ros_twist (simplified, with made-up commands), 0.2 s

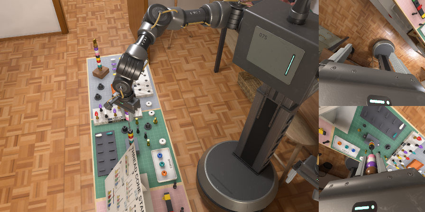R 655 -279 246, 0 0 -100, 30 -95 0, 25. L 484 402 403, 0 0 -100, 0 -100 0, 110. Camera 1032 405 1160, -42 -52 -74, -78 63 0

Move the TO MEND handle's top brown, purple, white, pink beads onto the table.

right_twist: {linear: {x: -0.007, y: -0.011, z: 0.094}, angular: {x: 0.00, y: 0.00, z: 0.00}}
right_gripper: {position: 0.000}
left_twist: {linear: {x: 0.000, y: 0.000, z: 0.000}, angular: {x: 0.00, y: 0.00, z: 0.00}}
left_gripper: {position: 0.110}
